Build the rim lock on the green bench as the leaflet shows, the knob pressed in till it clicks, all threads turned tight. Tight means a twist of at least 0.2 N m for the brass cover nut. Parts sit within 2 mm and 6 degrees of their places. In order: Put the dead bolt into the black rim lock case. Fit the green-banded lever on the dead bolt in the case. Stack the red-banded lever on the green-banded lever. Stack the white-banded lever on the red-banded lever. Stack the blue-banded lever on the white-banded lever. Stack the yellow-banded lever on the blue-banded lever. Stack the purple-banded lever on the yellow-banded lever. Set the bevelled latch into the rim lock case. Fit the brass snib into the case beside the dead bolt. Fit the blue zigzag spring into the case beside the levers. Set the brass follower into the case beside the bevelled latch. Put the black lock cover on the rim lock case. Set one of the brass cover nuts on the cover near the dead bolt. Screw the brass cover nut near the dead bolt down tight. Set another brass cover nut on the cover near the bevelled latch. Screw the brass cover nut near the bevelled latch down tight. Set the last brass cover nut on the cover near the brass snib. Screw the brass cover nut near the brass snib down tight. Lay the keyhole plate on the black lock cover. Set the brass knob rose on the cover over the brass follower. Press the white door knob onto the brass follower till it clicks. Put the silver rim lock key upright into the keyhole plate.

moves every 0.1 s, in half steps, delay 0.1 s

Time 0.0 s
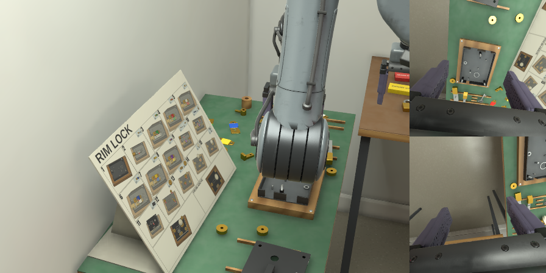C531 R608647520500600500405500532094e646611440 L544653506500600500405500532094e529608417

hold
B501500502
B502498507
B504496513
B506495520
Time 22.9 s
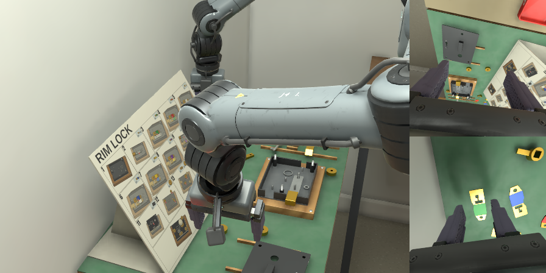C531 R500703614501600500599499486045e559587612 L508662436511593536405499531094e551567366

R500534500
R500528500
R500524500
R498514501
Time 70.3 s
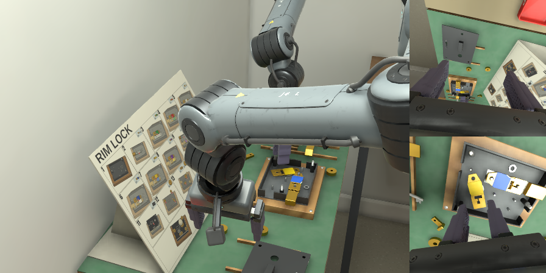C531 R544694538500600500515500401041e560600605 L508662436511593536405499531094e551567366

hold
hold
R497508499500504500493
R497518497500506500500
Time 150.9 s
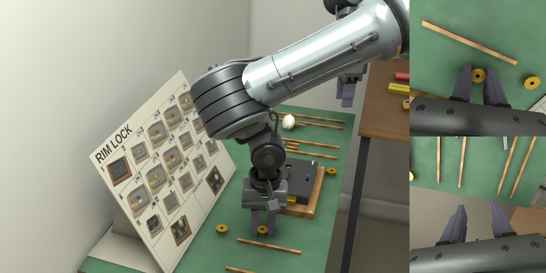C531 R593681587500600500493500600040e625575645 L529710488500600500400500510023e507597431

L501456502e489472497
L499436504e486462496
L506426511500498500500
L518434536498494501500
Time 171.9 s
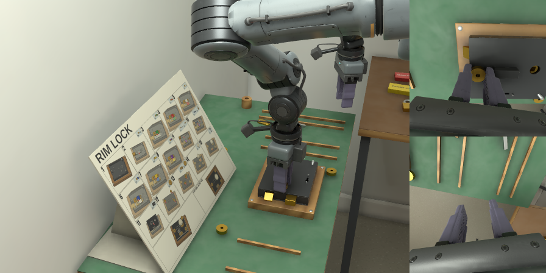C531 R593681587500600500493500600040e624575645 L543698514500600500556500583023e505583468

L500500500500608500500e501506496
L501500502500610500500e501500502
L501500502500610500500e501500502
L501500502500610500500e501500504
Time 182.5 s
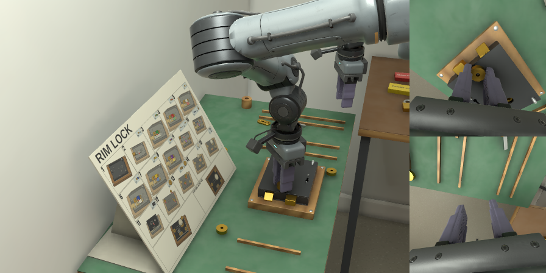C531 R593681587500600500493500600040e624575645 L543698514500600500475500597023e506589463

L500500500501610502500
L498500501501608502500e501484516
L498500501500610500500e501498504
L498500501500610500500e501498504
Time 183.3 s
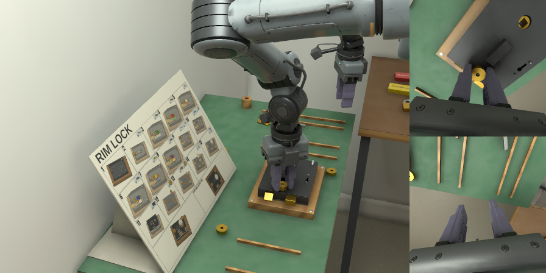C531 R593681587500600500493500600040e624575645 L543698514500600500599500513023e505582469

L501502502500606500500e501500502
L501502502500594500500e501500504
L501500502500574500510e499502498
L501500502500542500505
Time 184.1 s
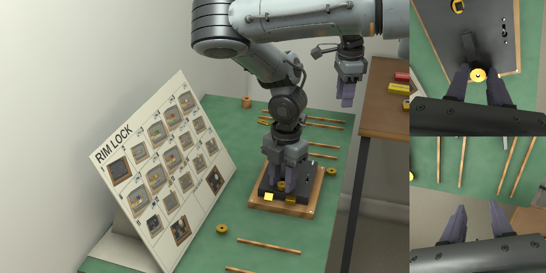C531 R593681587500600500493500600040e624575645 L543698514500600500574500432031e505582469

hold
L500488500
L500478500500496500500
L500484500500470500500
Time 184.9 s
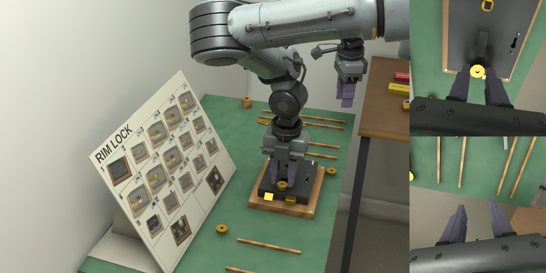C531 R593681587500600500493500600040e624575645 L543695514500600500597500477028e505584466

L499502498500392500500
L500502500500392500500
L498500501500392500500
L500500500500392500500e508526485
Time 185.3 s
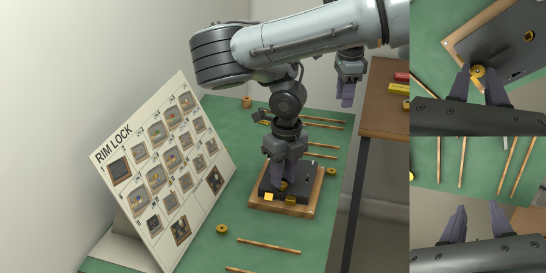C531 R593681587500600500493500600040e624575645 L543695514500600500582500557028e506592460

L500500500500392500500
L501500502500392500500
L500500500500392500500e504514494
L500500500500392500500e501502502
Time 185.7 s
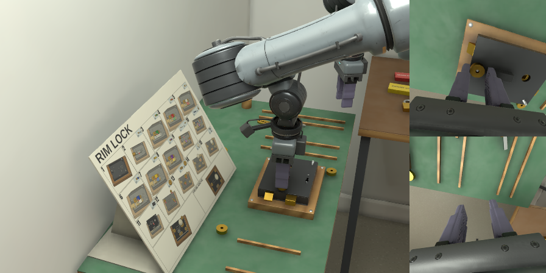C531 R593681587500600500493500600040e624575645 L543695514500600500513500599028e507598456

L500500500500396500500e499496504
L500500500500408500500e499494504
L500500500500426500500
L500502500500448500500
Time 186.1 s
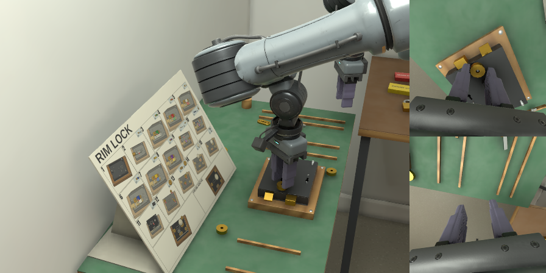C531 R593681587500600500493500600040e624575645 L543695514500600500443500582028e507598456

L500504500500468500500
L500512500500484500500
L500518500500494500472
L500514500
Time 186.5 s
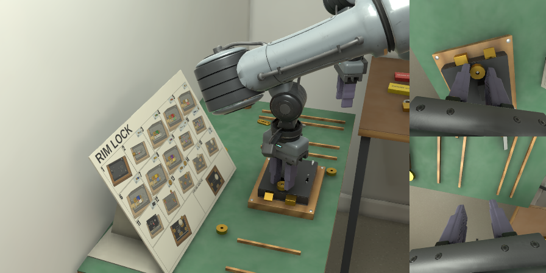C531 R593681587500600500493500600040e624575645 L543697514500600500426500567028e508600455

hold
hold
hold
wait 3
L500500500500530500500
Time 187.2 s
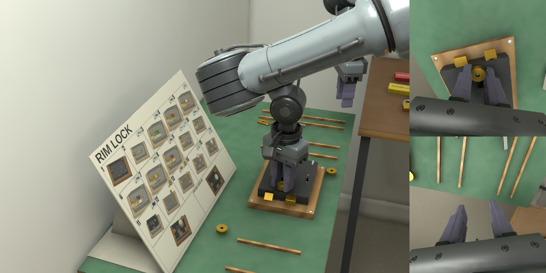C531 R593681587500600500493500600040e624575645 L543698514500600500426500567023e509601455

L500500500500562500500
L500500500500584500500e489472518
L500500500500602500500
L500500500500608500500
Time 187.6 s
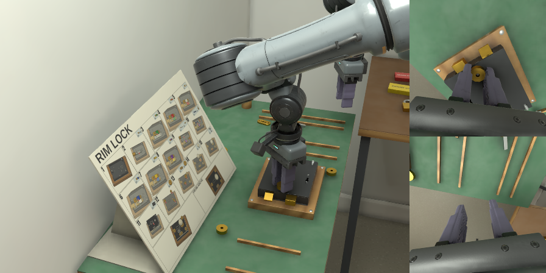C531 R593681587500600500493500600040e624576645 L543698514500600500459500591023e507598457

L500500500500610500500
L500500500500610500500e494464527
L500500500500610500500
L500500500500610500500
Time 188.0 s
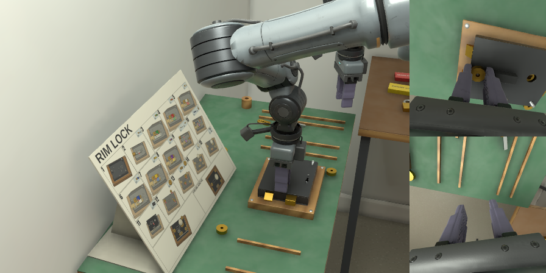C531 R593681587500600500493500600040e624575645 L543698514500600500541500591023e506591462

L500500500500608500500
L500500500500594500500e499466528
L500500500501572502500
L500500500500542500500
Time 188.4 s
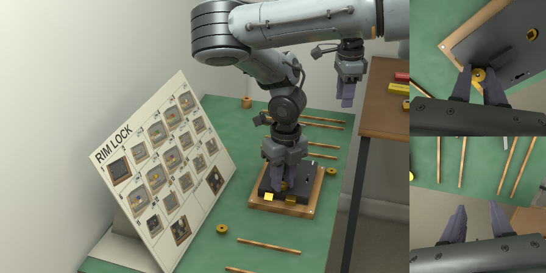C531 R593681587500600500493500600040e624576645 L543698514500600500593500536024e505584468

L500498500500516500500
hold
hold
hold
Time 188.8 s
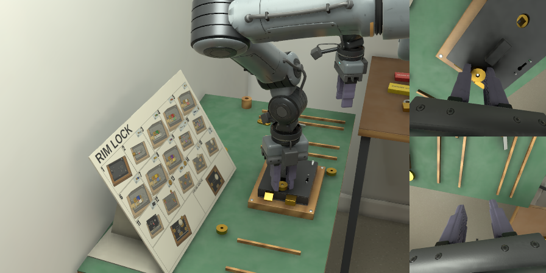C531 R593681587500600500493500600040e624576645 L543698514500600500598500519025e505582469

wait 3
L500496500500502500510
L500496500500502500504
L500484500500498500500
L497462499500494500500
L489462493500470500507
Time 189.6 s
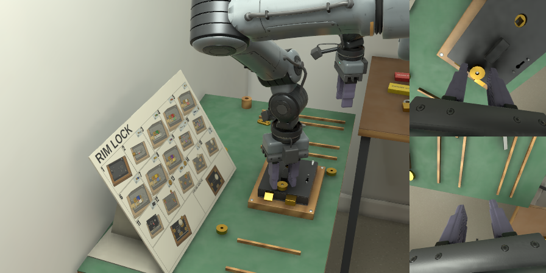C531 R593681587500600500493500600040e625575645 L543695514500600500598500520033e505581469

L478478484500432500500
L470494478500404500500
L467500477500396500500e491514448
L465500478500396500500
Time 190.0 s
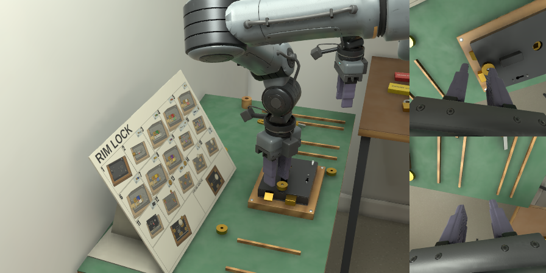C531 R593681587500600500493500600040e625576645 L537691510500600500572500569040e503580461

L465500478500396500500
L467502477499396498500
L467502477500396500500
L467500477498396501500e503516457
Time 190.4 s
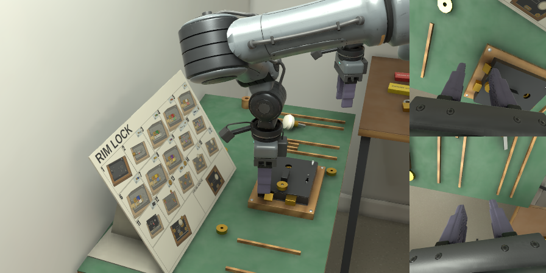C531 R593681587500600500493500600040e625575645 L530691506500600500500500600042e502584449

L467500477500396500500e503510459
L466500480500396500500e504510461
L467500477500396500500e506514460
L467500477500396500500e508514460
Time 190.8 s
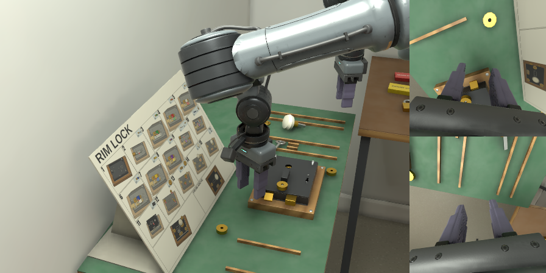C531 R593681587500600500493500600040e624575645 L522691501500600500428500569042e503587439

L467500477500396500500e508512461
L468500479500396500500e510514465
L467500477500396500500e510512465
L467500477500396500500e508508468
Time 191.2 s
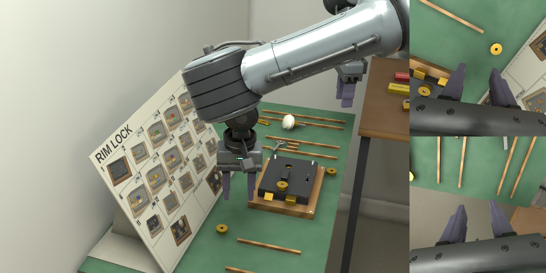C531 R593681587500600500493500600040e624575645 L515691495500600500400500496042e505590431

L465500478500394500500
L470510480500404500500
L475526483500420500500
L484536489500444500500
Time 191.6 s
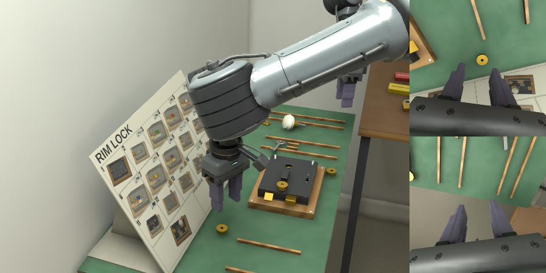C531 R593681587500600500493500600040e625576645 L508693491500600500430500428042e507593424

L492538494500474500500
L498528501
hold
L500502500
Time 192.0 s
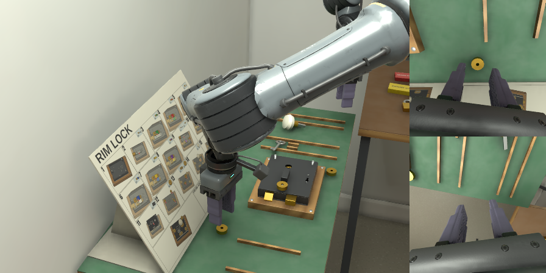C531 R593681587500600500493500600040e624576645 L506700490500600500445500417042e509598423

hold
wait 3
L501500502
hold
hold
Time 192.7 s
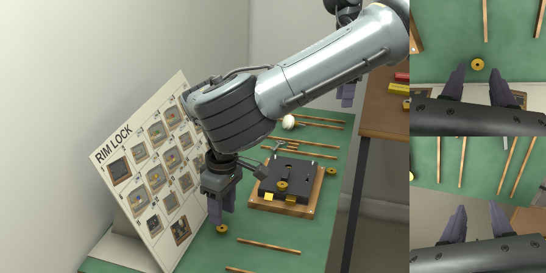C531 R593681587500600500493500600040e624576645 L506700490500600500444500417042e509598424

hold
L500516500500502500496
L500532500e503510508
L502538499e503512509
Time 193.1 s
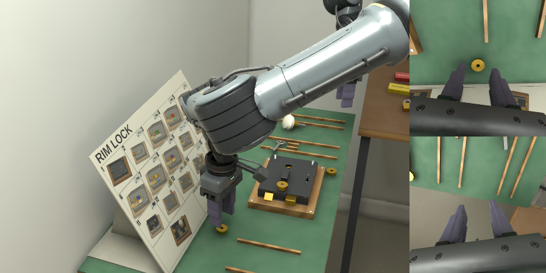C531 R593681587500600500493500600040e624576645 L506702490500600500444500417042e509599424

L500534500
L500528500
L500522500
L499514498
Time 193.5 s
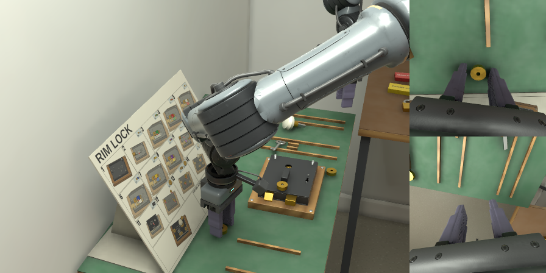C531 R593681587500600500493500600040e624576645 L506709490500600500444500417038e510602426

hold
hold
L500498500500502500462
hold
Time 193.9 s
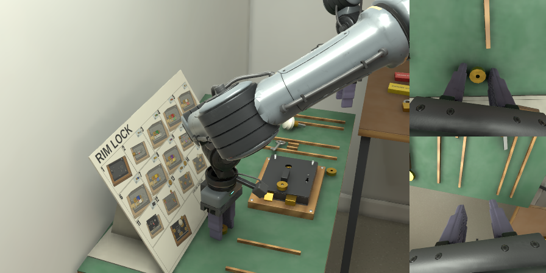C531 R593681587500600500493500600040e624576645 L506710490500600500444500417038e511603426

hold
hold
hold
hold
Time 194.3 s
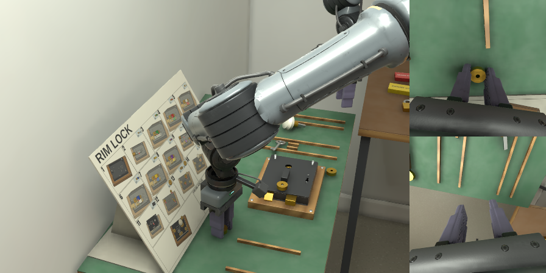C531 R593681587500600500493500600040e624576645 L506710490500600500443500418025e511602426

hold
hold
L500474500
L501448502
L506428511500502500500
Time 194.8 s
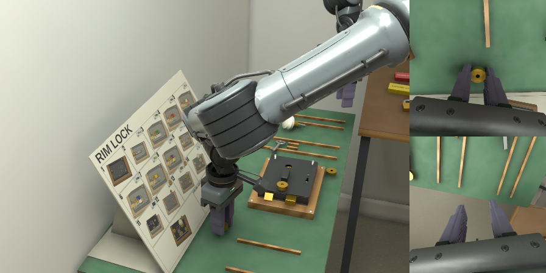C531 R593681587500600500493500600040e624576645 L506706490500600500443500418025e510602426

L517422526500508500500e482466510
L535440556498518501500e480476547
L551468584497528499500e483494583
L562488599499532498500e485492608
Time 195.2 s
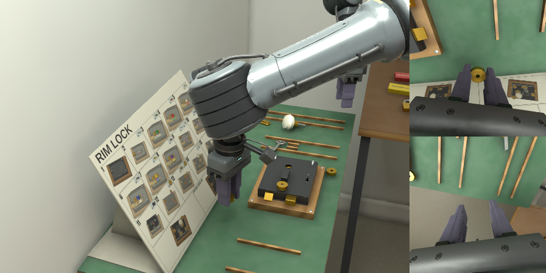C531 R593681586500600500493500600040e625576645 L512692499500600500435500424025e507595429

L565498601500532500500e494494614
L562500599500532500500e506502614
L562500599499534498500e512488618
L562498599500534500500e521484620
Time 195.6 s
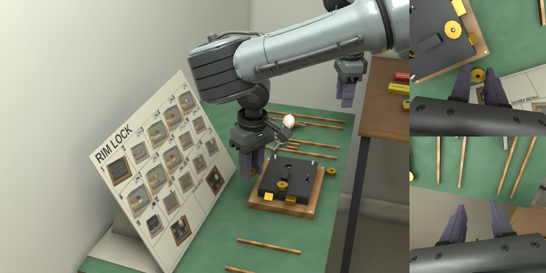C531 R593681587500600500494500600040e624576645 L526692521500600499418500443025e506595454

L561498600500532500500e535498611
L560500592499530498500e542502600
L552502582500528500500
L530514551500518500500
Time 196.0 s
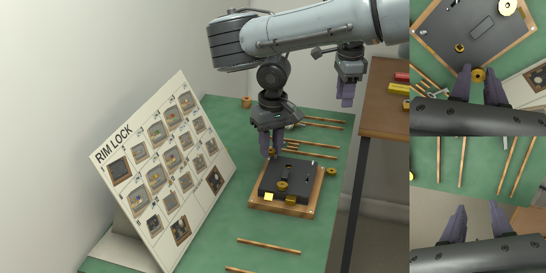C531 R593681587500600500493500600040e624575645 L539691542501600498406500465025e513593479

L513524521
L503516503
hold
hold
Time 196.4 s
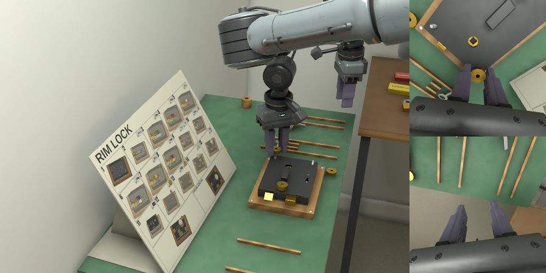C531 R593681587500600500493500600040e624575645 L542695547501600498405500469025e518595487

hold
L499504498
L499508498
L500506500
L500504500
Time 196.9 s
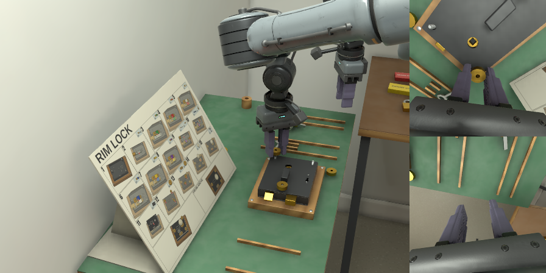C531 R593681587500600500493500600040e624575645 L542696547501600498405500469025e518596486

L500504500
L500504500
L500504500
L500506500
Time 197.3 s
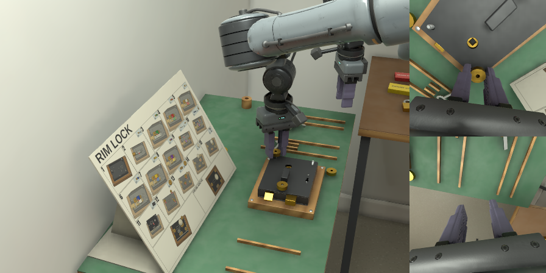C531 R593681587500600500493500600040e624575645 L542697547501600498405500469025e518596486

L500506500
L500504500
L500502500
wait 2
L500502500500534500500
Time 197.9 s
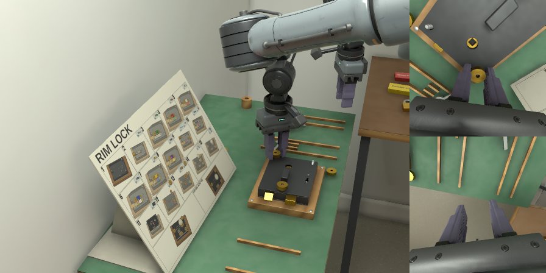C531 R593681587500600500493500600040e624575645 L542698547501600498405500469025e518597486

L500502500500570500500
L500502500500592500500e499466522
L500502500500608500500
L500502500500616500500e501480515
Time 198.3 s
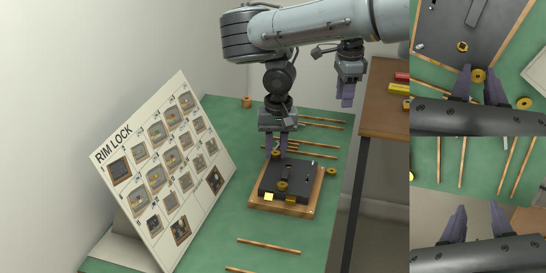C531 R593681587500600500493500600040e624575645 L542698547500600498401500514025e518592489

L500502500500616500500e501498502
L500502500500614500500e500500500
L502502499500616500500e501496504
L502502499500616500500e498492501
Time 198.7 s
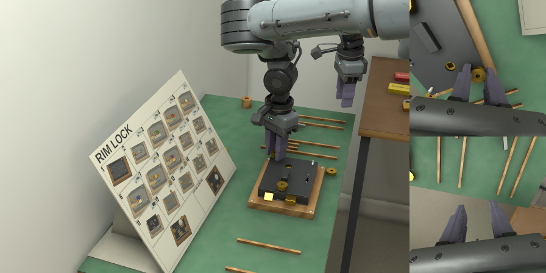C531 R593681587500600500493500600040e624575645 L542698547499600499448500585025e518590491

L502502499500616500500e499492503
L502502499500616500500e498492501
L502502499500616500500e498492501
L500502500500614500500e499490503
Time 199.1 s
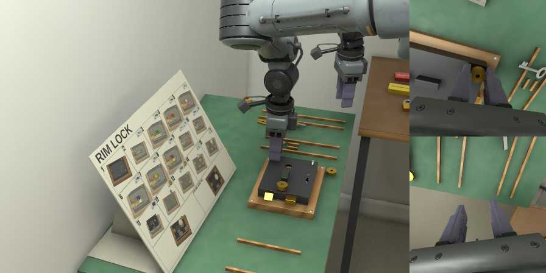C531 R593681587500600500493500600040e624575645 L542698547498600500534500594025e518588491

L500502500500612500500e497494499
L500502500500610500500e497498497
L500502500500610500500e498494501
L500502500500610500500e497492499
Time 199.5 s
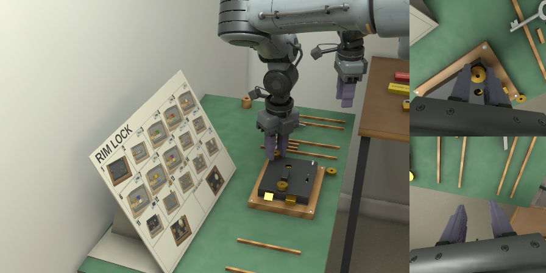C531 R593681587500600500493500600040e624576645 L542698547499600501594500535025e517586491

L500504500500610500500e499500496
L500504500500610500500e501506497
L500504500500610500500e501508496
L500504500500612500500e499502496
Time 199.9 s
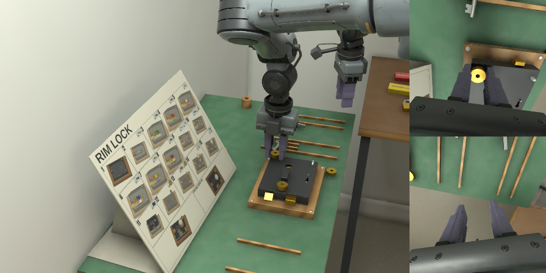C531 R593681587500600500493500600040e624575645 L542698547501600501588500453025e517585491

L500504500500614500500e501498504
L500504500500614500500
L500504500500616500500
L500504500500606500500
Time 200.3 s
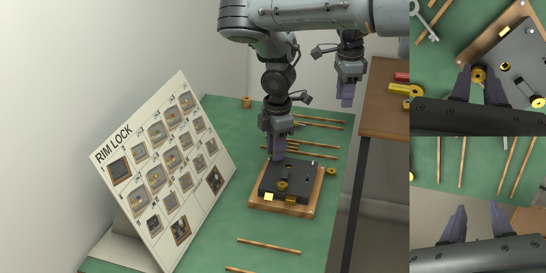C531 R593681587500600500494500600040e625576645 L542698547502600501521500402025e517584493

L501504502500588500510e520456535
L500504500500560500507e526450540
hold
hold
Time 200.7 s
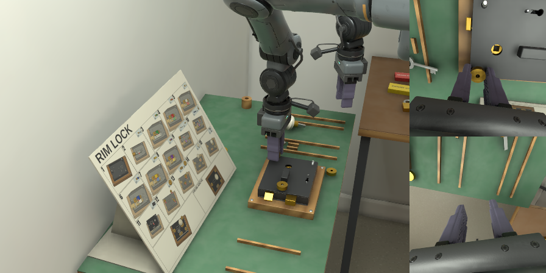C531 R593681587500600500493500600040e624576645 L542698547502600499456500410025e522573500

hold
L501498502501480502500e492516488
L501496502501448504500e477546463
L500496500501418504500e475570451
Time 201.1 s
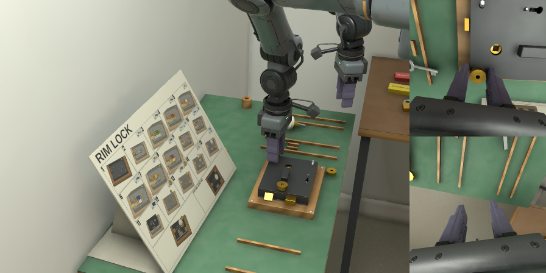C531 R593681587500600500493500600040e624575645 L542698547501600500460500408032e521574500

L499498498501398502500e482568453
L499500498500388500500
L498500501500386500500
L498500501500384500500
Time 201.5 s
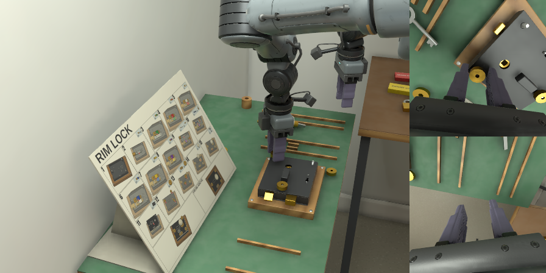C531 R593681587500600500493500600040e624575645 L542698547500600500532500405032e517588490

L500502500500384500500
L500502500500384500500e503532484
L501500502500384500500
L500498500500386500500
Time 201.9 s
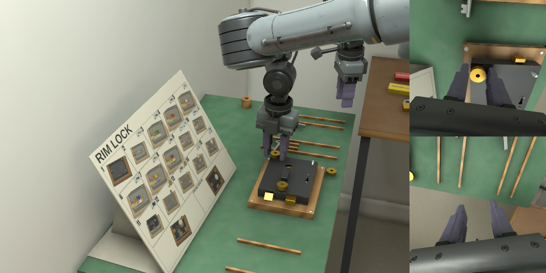C531 R593681587500600500493500600040e624575645 L542698547500600500594500466032e518596486

L502500499500386500500
L500502500500384500500e508522491
L500502500500384500500e504512494
L500500500500384500500e502504499
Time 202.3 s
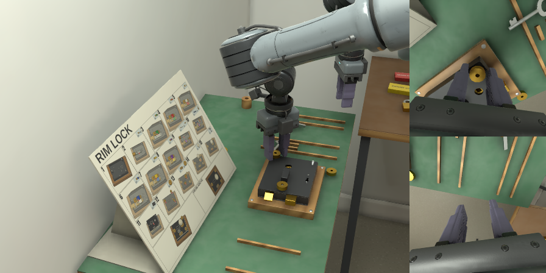C531 R593681587500600500494500600040e624575645 L542698547500600500586500551032e519603483

L502500499500384500500e502504499
L501500502500386500500e499496503
L500500500500384500500e499494503
L500498500500384500500e500500500
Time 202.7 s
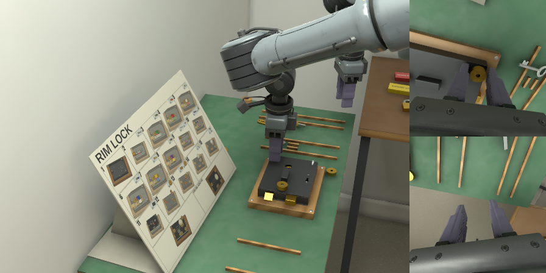C531 R593681587500600500493500600040e624576645 L542698547500600500514500599032e519603482

L500500500500384500500e500502500
L500502500500384500500e500502500
L500500500500386500500e502502499
L500500500500386500500e500498500
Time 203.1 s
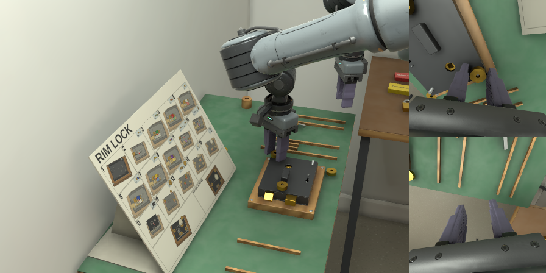C531 R593681587500600500493500600040e625576645 L542698547500600500432500573032e519604482

L500500500500384500500e498496501
L500500500500394500500e498496501
L500500500500410500468e497492503
L500500500500440500500
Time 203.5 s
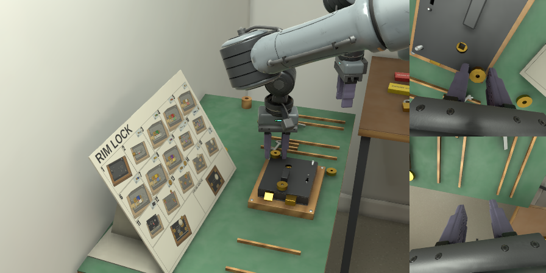C531 R593681587500600500493500600040e624576645 L542698547500600500400500496032e519603483

L500500500500476500500
hold
hold
hold
